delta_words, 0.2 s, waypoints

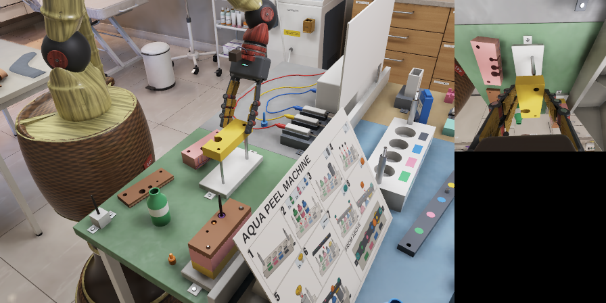R -11 542 851, -27 86 -43, 84 -1 -55, 55. Base. Camera 1569, -4 60 80, 100 7 0

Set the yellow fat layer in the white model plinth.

R right 1 down 2 away 5 tipaway 1 tipleft 1 close 10 B500500500
